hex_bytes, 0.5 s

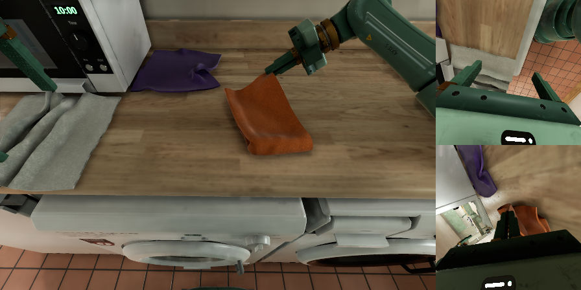R 142 259 455, -78 62 0, 62 78 -2, 4. L -254 157 176, 0 99 11, -1 11 -99, 108. Base. Head 0 52. Camera 1242, 0 78 62, 100 0 0

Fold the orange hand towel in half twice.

7F277F7D781780C7F3FA580080080080080080003F800800800800800
